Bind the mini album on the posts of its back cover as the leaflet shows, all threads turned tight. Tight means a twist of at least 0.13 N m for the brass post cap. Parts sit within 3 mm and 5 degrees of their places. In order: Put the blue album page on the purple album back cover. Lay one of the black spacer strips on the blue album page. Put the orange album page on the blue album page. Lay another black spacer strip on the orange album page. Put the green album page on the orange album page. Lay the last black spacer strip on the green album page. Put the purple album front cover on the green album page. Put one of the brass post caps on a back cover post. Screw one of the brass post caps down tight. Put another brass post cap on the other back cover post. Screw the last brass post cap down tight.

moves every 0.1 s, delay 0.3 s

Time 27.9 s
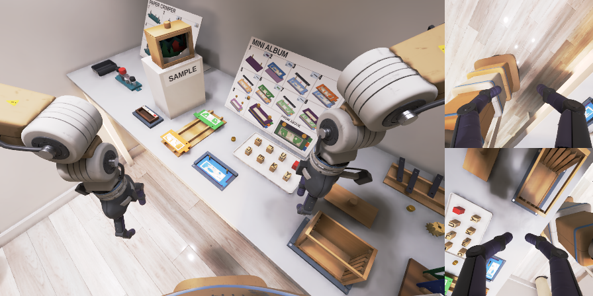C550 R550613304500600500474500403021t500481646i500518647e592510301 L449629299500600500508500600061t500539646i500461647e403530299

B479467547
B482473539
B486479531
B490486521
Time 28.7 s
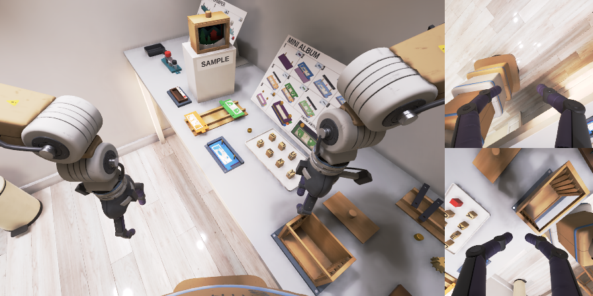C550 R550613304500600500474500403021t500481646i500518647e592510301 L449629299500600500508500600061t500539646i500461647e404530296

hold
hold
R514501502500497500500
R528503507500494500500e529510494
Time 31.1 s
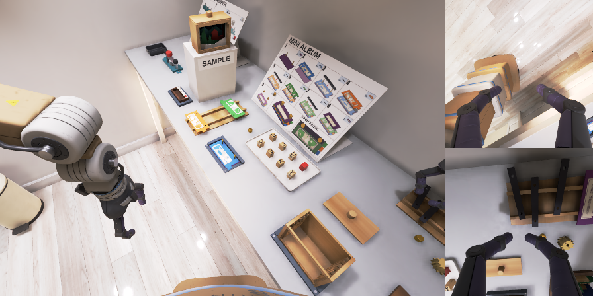C550 R645630313499600499544500410021t500481646i500518647e640536266 L449629299500600500508500600061t500539646i500461647e403530295

R507509498
R503505499500499499500
hold
R499499498
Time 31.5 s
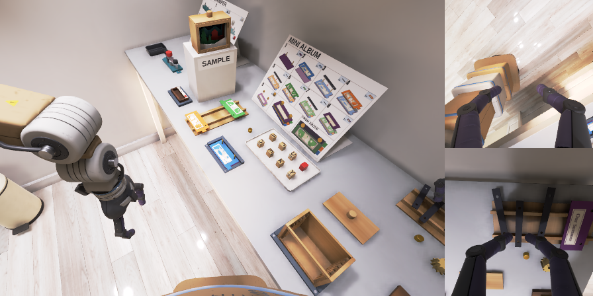C550 R658635310499600500553500415021t500481646i500518647e640539265 L449629299500600500508500600061t500539646i500461647e403530295

hold
hold
hold
hold
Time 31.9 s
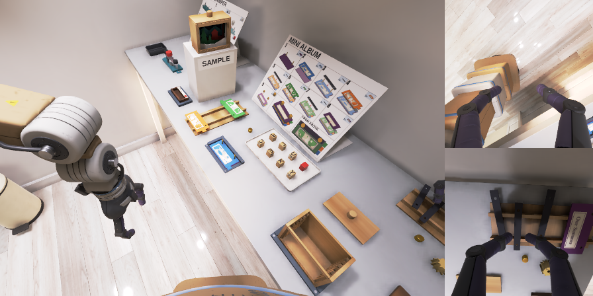C550 R659636310500600500553500415021t500481646i500518647e640540266 L449629299500600500508500600061t500539646i500461647e403530294

hold
R498497499
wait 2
R498498498
hold
R499499499
R503505502
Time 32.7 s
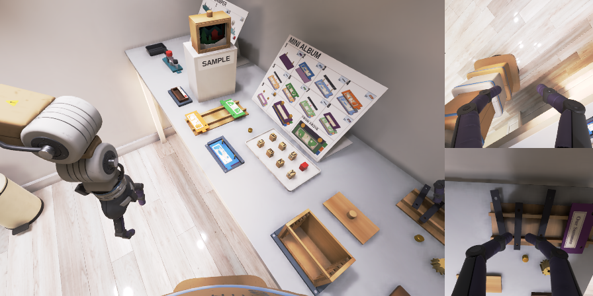C550 R659636310500600500553500415021t500481646i500518647e640540266 L449629299500600500508500600061t500539646i500461647e403530295

R505512504500501500500
R505513504
R502510502
R501505500
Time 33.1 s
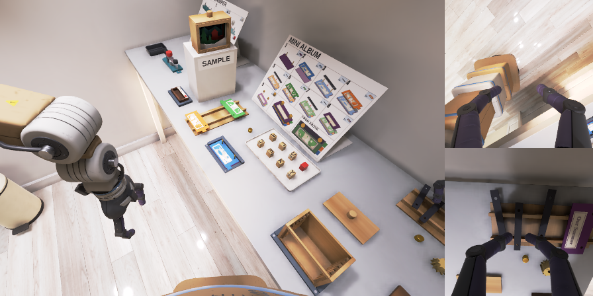C550 R659637311500600500553500415021t500481646i500518647e640540267 L449629299500600500508500600061t500539646i500461647e403530295

R500502499
hold
hold
hold
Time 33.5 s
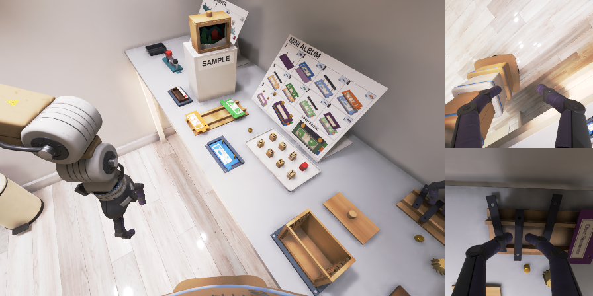C550 R661642312500600500552500415021t500481646i500518647e637543271 L449629299500600500508500600061t500539646i500461647e403530294

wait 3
R498499499
R499501499
R499503500501501499500
R499503499
R498503499500500500500
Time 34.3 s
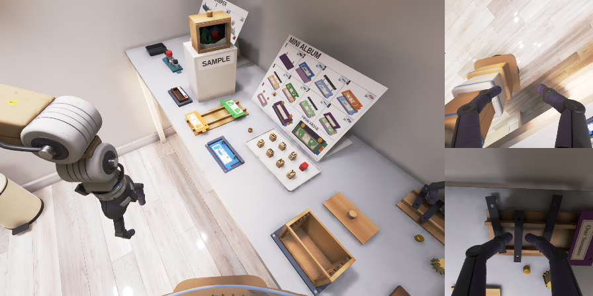C550 R661643312500600500552500415021t500481646i500518647e637543271 L449629299500600500508500600061t500539646i500461647e403530295

R499504498
R499503499500500500500
hold
hold
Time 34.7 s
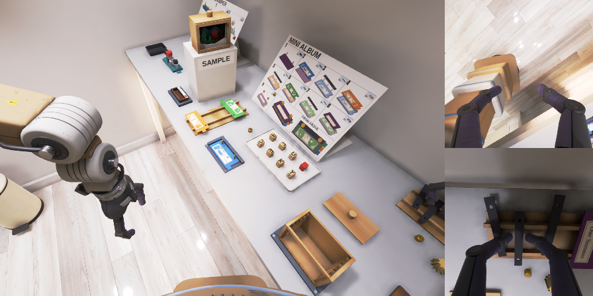C550 R661645313500600500552500414021t500481646i500518647e637544272 L449629299500600500508500600061t500539646i500461647e403530295

Rt500504500i500495500
hold
Rt500505500i500495500
Rt500505500i500495500
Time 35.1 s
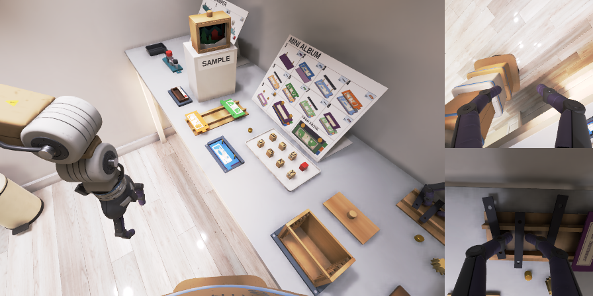C550 R661646313500600500552500414021t500481646i500518647e636545272 L449629299500600500508500600061t500539646i500461647e403530294

Rt500502499i500496498
Rt500503498i500493497
hold
Rt500506498i500492497
Ri500493498
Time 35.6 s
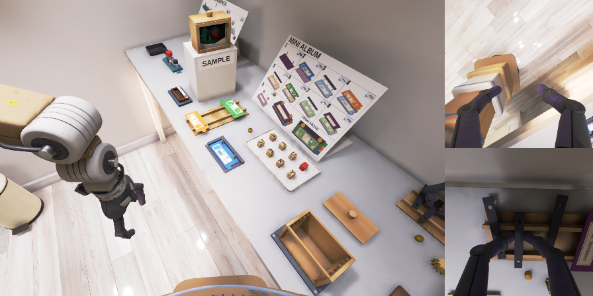C550 R661646313500600500552500414013t500485646i500515647e636545272 L449629299500600500508500600061t500539646i500461647e403530294

hold
hold
R498485498
R494474498
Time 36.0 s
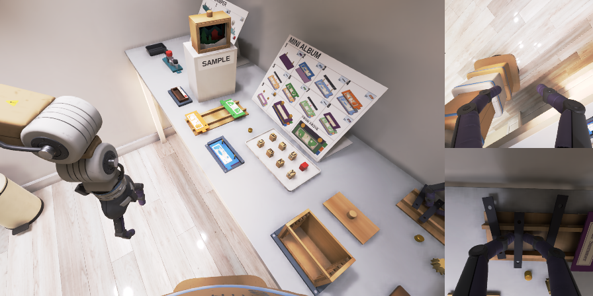C550 R661646313500600500552500414012t500485646i500514646e636545272 L449629299500600500508500600061t500539646i500461647e403530294

R481471500500502500500
R467475501500504500500
R455480502500506500500
R448483502500507500500
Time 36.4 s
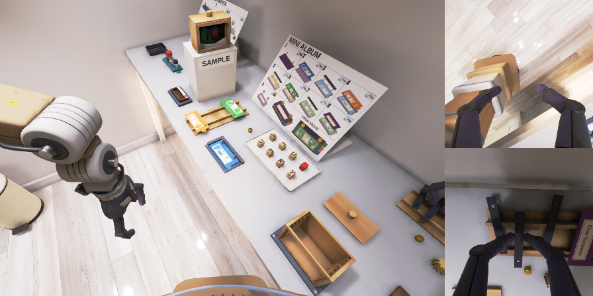C550 R660641312500600500552500414012t500486646i500514647e638542270 L449629299500600500508500600061t500539646i500461647e403530294

R446486502499507501500
R445486502499506501500
R445487501499506501500
R445487499500506501500
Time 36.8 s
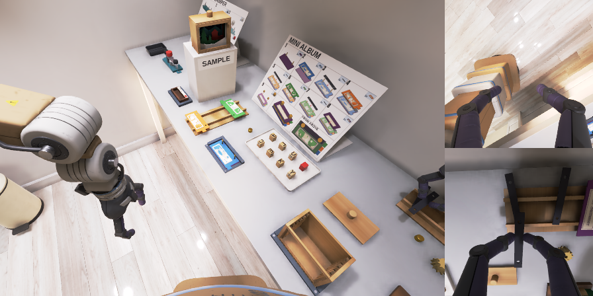C550 R644633314501600501545500411012t500486646i500514647e640539265 L449629299500600500508500600061t500539646i500461647e403530295

R445488497500507501500
R444488497500507501500
R445488495499507501500e484490527 Le500500500
R445489494499507501500e480484530
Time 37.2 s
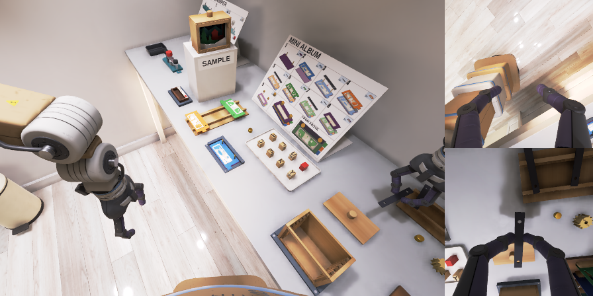C550 R622628314501600501537500407012t500486646i500514647e639537268 L449629299500600500508500600061t500539646i500461647e404530295

R445489493499507501500e477484531
R445489492499507501500e473488532
R446490491499507500500e469486533
R446489491500507500500e464485533
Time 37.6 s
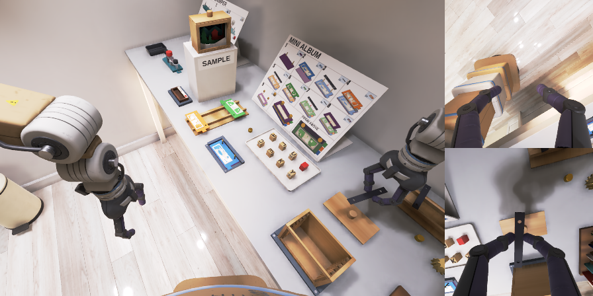C550 R600624313501600501527501404012t500486646i500514647e633534278 L449629299500600500508500600061t500539646i500461647e404530295

R445489491500507501500e461489531
R446490491500507501500e459491528
R447491491499507501500e455484525
R450491492500506501500e453485521
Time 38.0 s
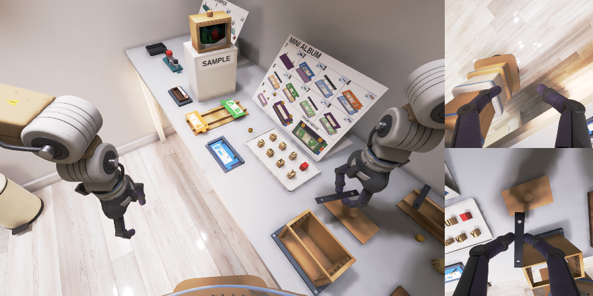C550 R577620310501600501518500402012t500486646i500514647e621528291 L449629299500600500508500600061t500539646i500461647e404530295

R464492494500505500500
R477495495
R488497497
R494498498500501501500
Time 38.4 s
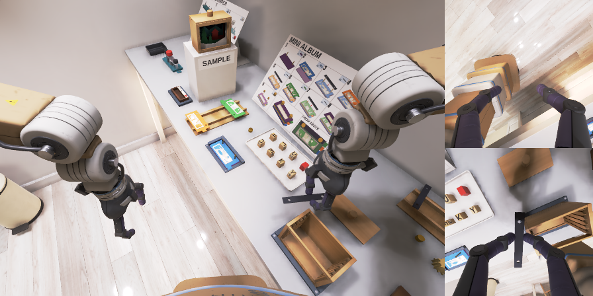C550 R556616307501600501509501400012t500486646i500514647e602522302 L449628299500600500508500600061t500539646i500461647e404529294

Rt500504499i500491497
hold
hold
hold
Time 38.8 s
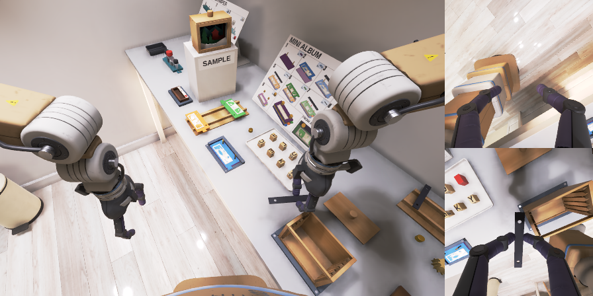C550 R549615306501600500506500400012t500486646i500514647e596521304 L449629299500600500508500600061t500539646i500461647e404530294

hold
R501499498
hold
hold
hold
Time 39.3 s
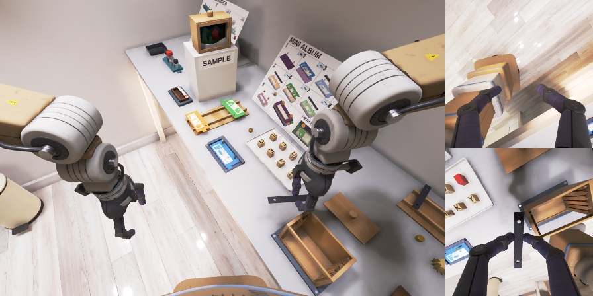C550 R549615306500600500505500400012t500485646i500513647e596521304 L449629299500600500508500600061t500539646i500461647e404530294

B501501498
B504506491
R500499499 B509513481
B515520470
B520526460
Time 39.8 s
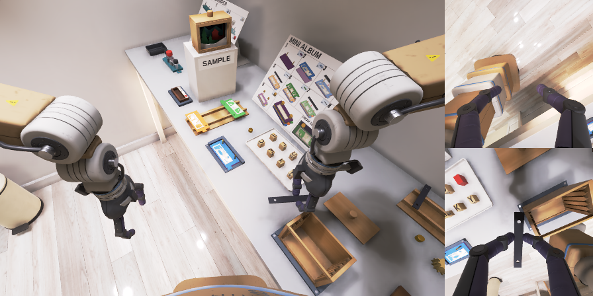C550 R549615306500600500505500400012t500485646i500513647e596521304 L449629299500600500508500600061t500539646i500461647e404530295

B525532450
B530538440
B534542434
B537545428
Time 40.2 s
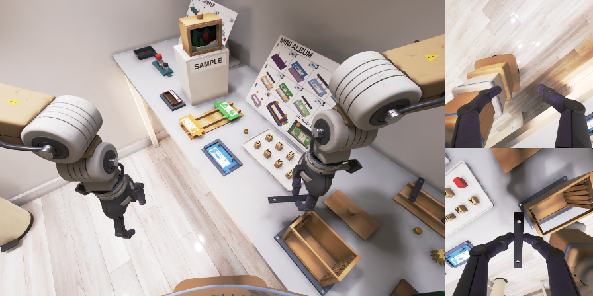C550 R549615306500600500505500400012t500485646i500513647e596521304 L449629299500600500508500600061t500539646i500461647e404530295

B540549422
B542551418
B543552417
B544553416
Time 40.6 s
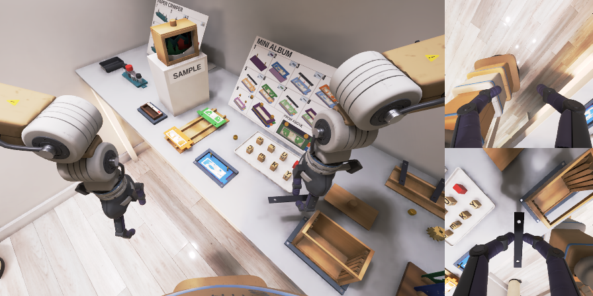C550 R549615306500600500505500400012t500485646i500513647e596521304 L449629299500600500508500600061t500539646i500461647e404530295

B545554415
B543552418
B540548423
B538546428
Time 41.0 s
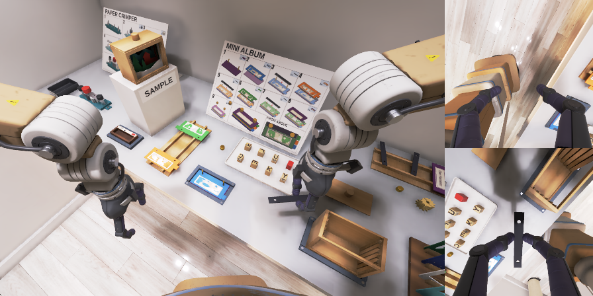C550 R549615306500600501505501400012t500485646i500513647e596521304 L449629299500600500508500600061t500539646i500461647e404530295

B535543433
B530538439
B526532448
B521527459
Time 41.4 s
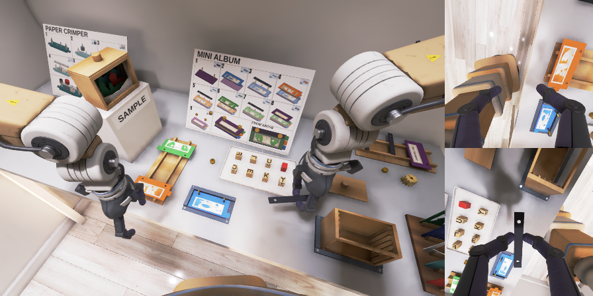C550 R550615305500600500505500400012t500485646i500513647e597521304 L449629299500600500508500600061t500539646i500461647e405530295

B516521468
B510514478
Ri500493498 B505507489
hold
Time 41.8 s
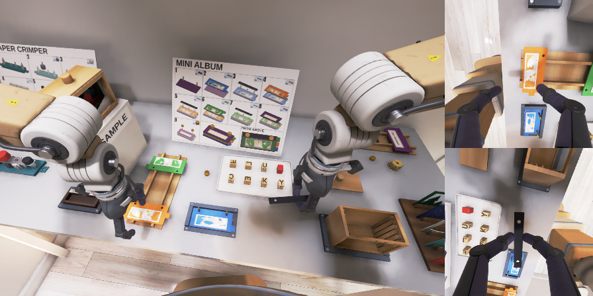C550 R550615305500600500505500400012t500485646i500513647e597521303 L449629299500600500508500600061t500539646i500461647e405530294

hold
hold
hold
hold
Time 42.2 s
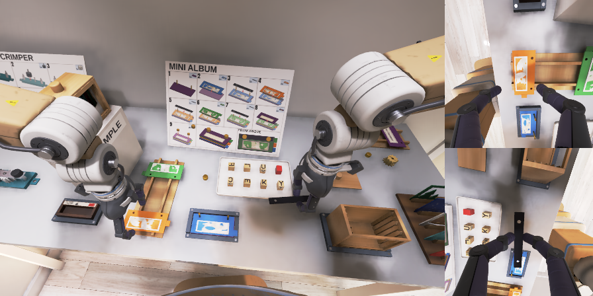C550 R550615305500600500505500400012t500485646i500514647e597521303 L449629299500600500508500600061t500539646i500461647e405530294

hold
hold
R488505498500501500500 L499507503
R475511497500502500500 L498514507
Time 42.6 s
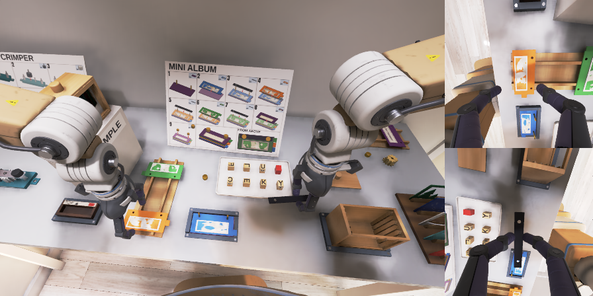C550 R549615305500600500505500400012t500485646i500514647e596521304 L449629299500600500508500600061t500539646i500461647e404530294

R462517497500503501500 L497516508
R456519497500503501500 L498511506
R453522496500503501500 L499507503
R452522495501504501500 L499503501
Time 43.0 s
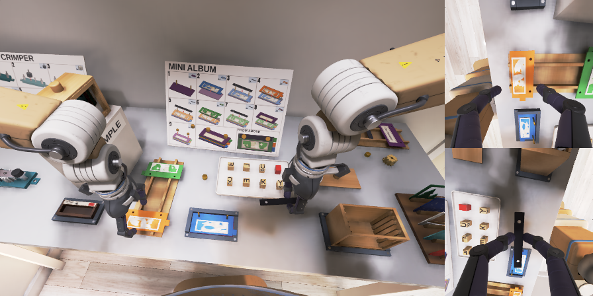C550 R543618305500600500503500400012t500485646i500514647e591523306 L448633301500600500508500600061t500539646i500461647e404532295

R452522495501504502500
R452522495501504502500
R453523496501504502500e456520493
R457522497501503501500e457517490 L501499499
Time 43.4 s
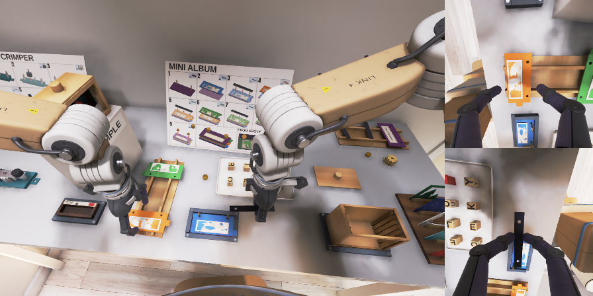C550 R524628304500600500498500400012t500485646i500514647e573531309 L448636303500600500508500600061t500539646i500461647e405535295

R467517498501502501500
R479511498
R489507498500501501500
R495504499
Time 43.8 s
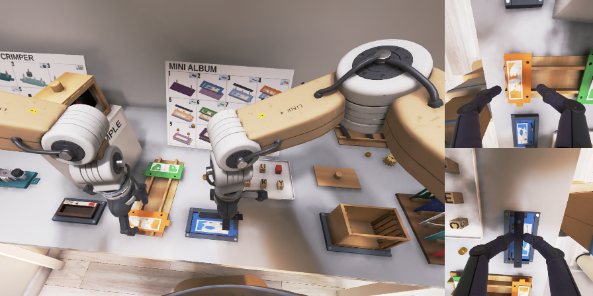C550 R505638302499600500494500400012t500485646i500514647e554540306 L448636303500600500508500600061t500539646i500461647e405535295

hold
hold
hold
hold
